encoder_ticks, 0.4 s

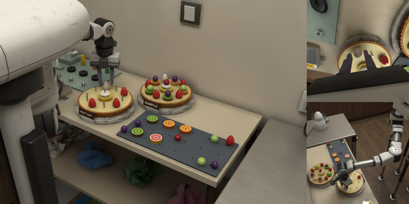R joints -61 92 94 71 87 87 140, 807 265 81, 0 0 -100, 49 -87 0, 35. Torso joints 679. Base. Camera -147 -550 729, 73 45 -51, 54 -84 3
1358,3094,3112,2861,3039,3043,3639,35,679,0,0,2048

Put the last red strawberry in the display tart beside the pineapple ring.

1369,3127,3090,2921,3014,3069,3568,35,679,0,0,2048
